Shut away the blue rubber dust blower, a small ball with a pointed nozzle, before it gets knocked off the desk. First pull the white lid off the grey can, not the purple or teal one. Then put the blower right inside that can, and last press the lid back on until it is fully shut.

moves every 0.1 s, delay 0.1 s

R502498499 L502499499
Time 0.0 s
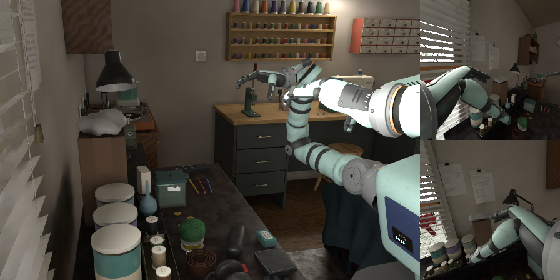C517 R532545522450547427413470540081t513490603i518589604m503590605e580602570 L542531392490552585589542484081t513510603i518411604m503411605e587587332

R500503499e506502503 L500503499e505501494
R498511499e513508506 L498512499e512504485
R498518499500500499500e511514506 L498520498500500499500e512510483
R499521499e507518504 L499521498e509513485
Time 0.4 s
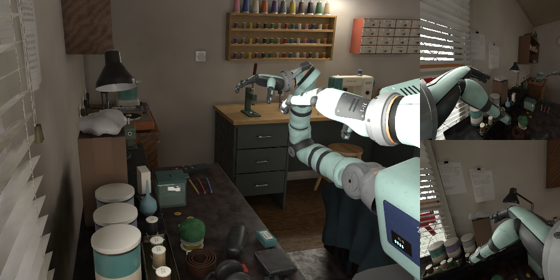C517 R531549522451547427413470540081t513490603i518589604m503590605e583604571 L541536392490553584589542484081t513510603i518411604m503411605e590588329

R501518499e503519502 L501518499e506514488
R505511500500500501500e501514501 L505511500e504511492
R507502500e503506501 L508501501500500502500e505502495
R507496501500500501500e504500501 L508495501e506498497
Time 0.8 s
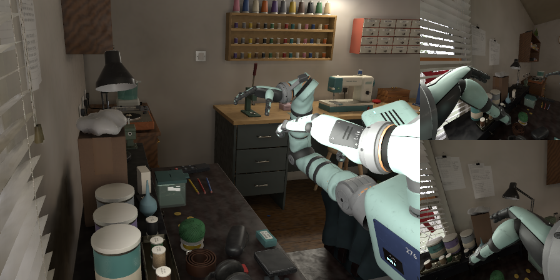C517 R531557521451547427413471540081t513490603i518589604m503590605e585611572 L541543391490553585590542484081t513510603i518411604m503411605e593594324

R505497501500500501500e503500501
Re502501501
hold
hold
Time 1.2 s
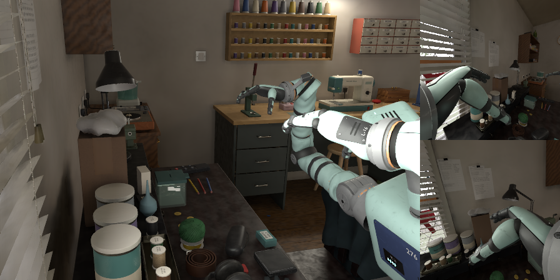C517 R532556522450546427413470540081t513490603i518589604m503590605e586611572 L543542392490552585589543484081t513510603i518411604m503411605e595592323

Rt500498500i500503499m500501500
Rt500492496i500510495m500506497
Rt499486492i500515491m500512493
Rt498483489i500516489m500518488
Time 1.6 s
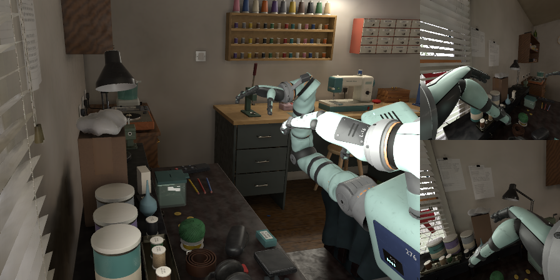C517 R532556522450546427413470540081t512485601i518593602m503593604e586611572 L542542392490552585589543484081t513510603i518411604m503411605e595593323

R501499499t500486489i500514489m500513490
Ri500511491m500510491
Ri500507493
Ri500503496
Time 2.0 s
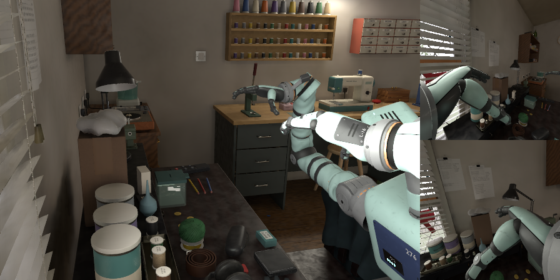C517 R532556522450546427413470540081t512470590i518609592m503608592e586611572 L542542392490552585589543484081t513510603i518411604m503411605e595593323

hold
Ri500499500m500501500 Lt500502500i500497499m500499500
Lt500508496i500490495m500494497
Lt499514492i500481489m500489494
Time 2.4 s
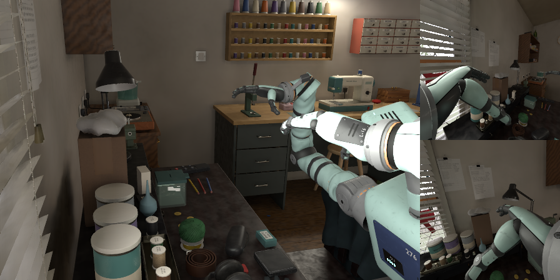C517 R532556522450546427413470540081t512469589i518610590m503611590e586611572 L542542392490552585589543484081t513511603i518410604m503410605e595593323

Lt498517489i500483489m500483489
Lt500514489i500487490m500487491
Li500491492m500491492
Li500495495m500494495
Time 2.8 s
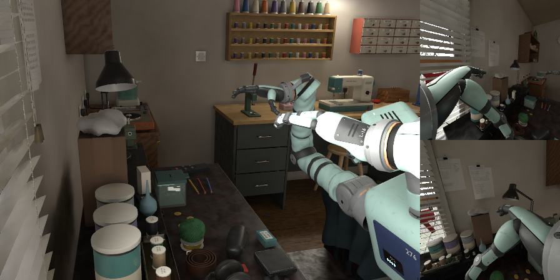C517 R532556522450546427413470540081t512469589i518610590m503611591e586611572 L542542392490552585589543484081t512529592i518394595m503394595e595593323

Li500495494
hold
Li500496495m500499499
Re490502497 Li500500498
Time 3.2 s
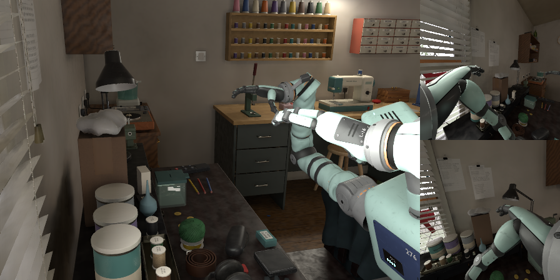C517 R532556522450546427413470540081t512469589i518610590m503611591e586611572 L542542392490552585589543484081t513531589i518390590m503390591e595593323

Re481504494
Re481504494
Re481504493 Le498502501
Re480505492
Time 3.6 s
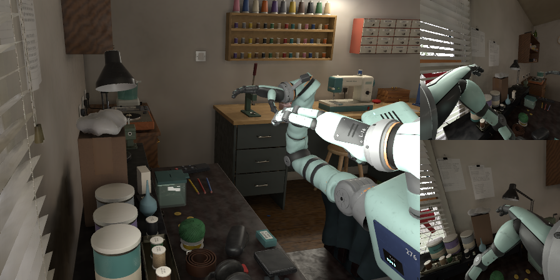C517 R532556522450546427413470540081t512469589i518610590m503611591e580613570 L542543392490552585589543484081t513531589i518390589m503389591e595593323

Re480503491
Re479503490
R499499497502499500500t500503503i500496503m500496503e481500490 L500501500502499499500t500497503i500504503m500504503
R490503492507497499500t500503502i500497502m500498501e487499493 L495512502506496497500i500502502m500502501
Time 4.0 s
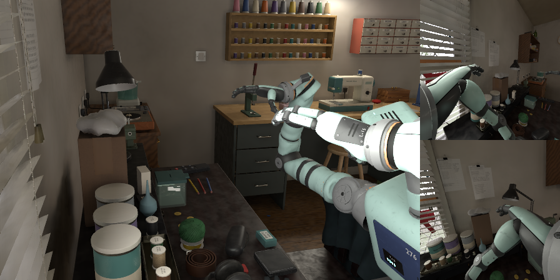C517 R532556522450547427413470540081t512469589i518610590m503611591e572614566 L542543392490552585589543485081t513531589i518390590m503389591e595593323

R479506485512496499500t501500500i500499500m500500501e492495495 L489523503509493495500t501500500i500499500m500501500
R470509479517494499500t500502502i500499500m500500501e491492494 L483533504513490493500t500498502i500499500m500501500
R465512475521492499500t500508506i500494504m500496502 L480539506517488492500t500491505i500506503m500504502
R462513473522491499500t500502502i500499502m500497503 L479543507518487491500t500498502i500504503m500502503
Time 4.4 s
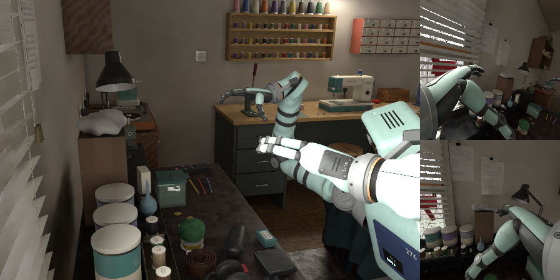C517 R521561514457563435410465525081t513471591i518607591m503609593e567612564 L535554394483538591593535503081t513529592i518391591m503392592e598600319

R461513472522491499500t500505503i500498501m500496501e493479493 L479544508518487491500t500495503i500505503m500501501
R461513472522491500500t500496497i500502499m500501500e492474491 L480544508518487491500t500505497i500498499m500499500e499526498
R460513473522492500500t500501500i500498502m500498501e484477485 L480543508517488491500t500501500i500501501m500501501e489533504
R460514474522492500500t500507504i500493504m500496502e466489473 L480539508516488492500t500493504i500506503m500505502e483539509
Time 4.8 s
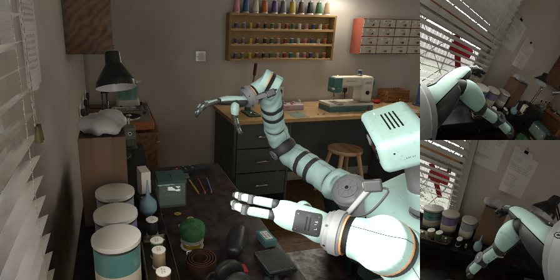C517 R504568503467583456407463499081t513474594i518605593m503606594e565601561 L525574397468516593594518529081t513526594i517395593m503393594e602610316

R460514471522491500500t500497498i500501500m500500501e454499463 L483534507515489493500t500501499i500499499m500499500
R460514470522491500500t500497499i500502499m500501500 L487526505512491494500i500498499m500499500
R461514470523491500500t500495497m500503499 L492516503508494496500t500505497
R463513470523491500500 L498506502
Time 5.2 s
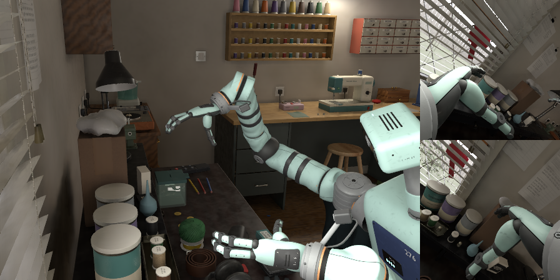C517 R485576491473595483408469474081t513474594i518605594m503605595e548598546 L517587400456501590590501544081t513526594i518395593m503394595e595626321

R463514470523492500500
R462515470522492500500
R461517472520492500500
R461518476517494500500
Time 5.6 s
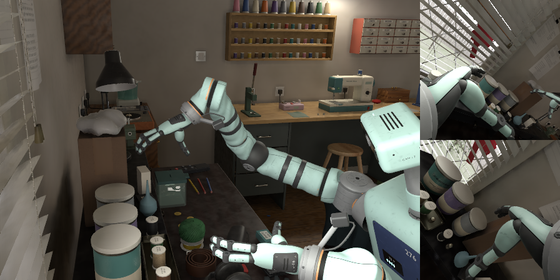C517 R468582479475596512413483454081t513473593i518605594m503606595e536596525 L517588400455500589589500545081t513527593i518394593m503394595e594629322

R462518480514495500500
R464517484509497501500
R468515488505498502500
R475512493
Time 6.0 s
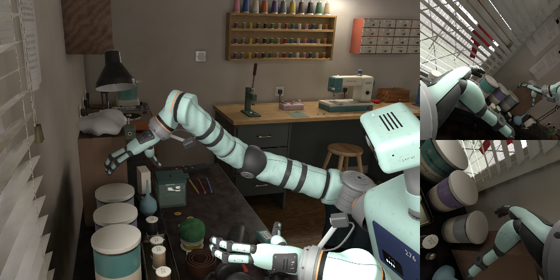C517 R451590472476593527416494447081t513473593i518605594m503606595e531593506 L517589400455500589589500545081t513527593i518394593m503394595e594629322

R483508496
R493504499
hold
R501500501
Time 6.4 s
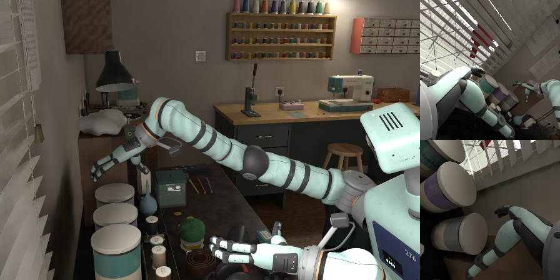C517 R445593470474592528416493446081t513473593i518605594m503606595e532591497 L517588400455500589589500545081t513527593i518394593m503394595e594629322

hold
hold
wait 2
R503499501
R505498501 L502497501
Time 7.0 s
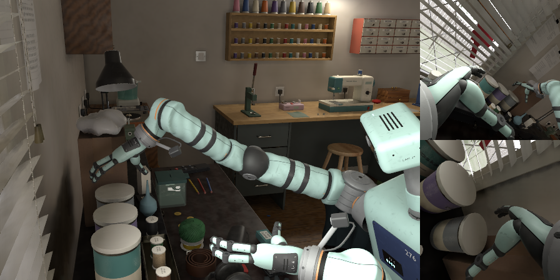C517 R444593470474592528416493446081t513473593i518605594m503606595e532591497 L517588400455500589589500545081t513527593i518394593m503394595e594629322

R505498501
hold
hold
R497506501497503499500
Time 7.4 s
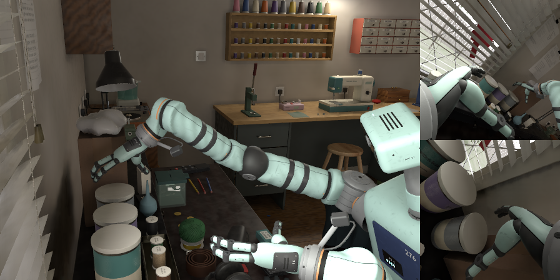C517 R445593470474592528416493446081t513473593i518605594m503606595e531591498 L517588400455500589589500545081t513527593i518394593m503394595e594629322

R493514502495506498500
R494518502496505498500 L501499501
R497518501498503498500
R500516501499501498500
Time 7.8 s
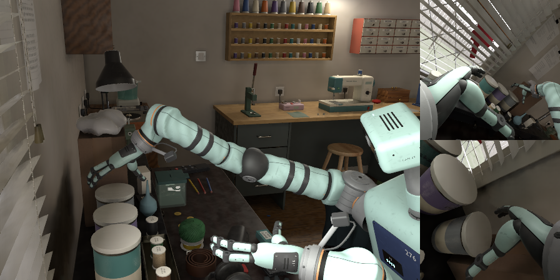C517 R442599470478594525413492451081t513473593i518605594m503606595e531593497 L517588400455500589589500545081t513527593i518394593m503394595e594629322

R502514501500500498500
R503508501
hold
hold
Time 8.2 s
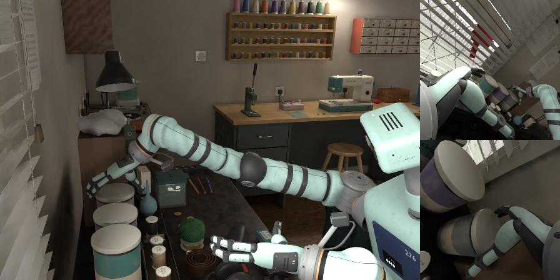C517 R441605470481595525412495452081t513473593i518605594m503606595e530596497 L517588400455500589589500545081t513527593i518394593m503394595e594629322

hold
Rt500504503i500494504m500494504
hold
Rt500504503i500494504
Rt500503502i500495504m500495504
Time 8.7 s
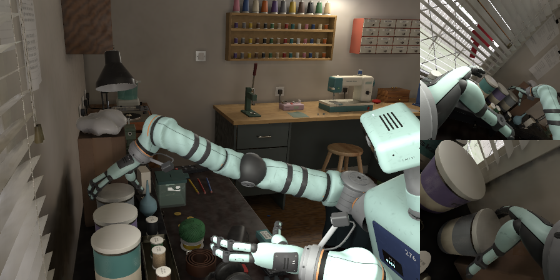C517 R441605470481595525412495452081t513476595i518600597m503602598e530596497 L517588400455500589589500545081t513527593i518394593m503394595e594629322

Ri500495503m500495503
Rt500502501i500499500m500495503
Rt500503502i500501499m500494503
Rt500504503m500495503
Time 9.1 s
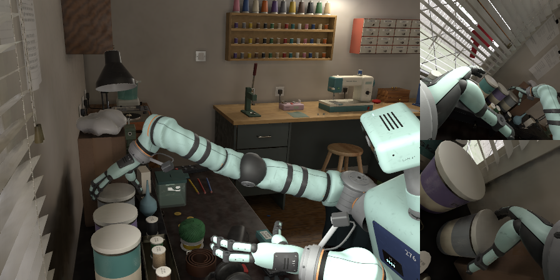C517 R441605470481595525412494452081t513479597i518597599m503596601e530596497 L517588400455500589589500545081t513527593i518394593m503394595e594629322

Rt500504502m500495502
Rt500504502m500501499
hold
Rt500503502
Rt500501500i500497501m500499500
